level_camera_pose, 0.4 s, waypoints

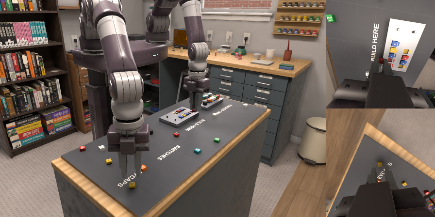R -78 379 480, 0 100 -1, -100 0 -3, 24. L 135 370 875, 1 100 -3, -73 3 69, 14. Base. Camera 1283, 0 40 92, 100 -1 0
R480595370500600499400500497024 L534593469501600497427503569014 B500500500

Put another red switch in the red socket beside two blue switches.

L529593475500600499424501565000 B500499500
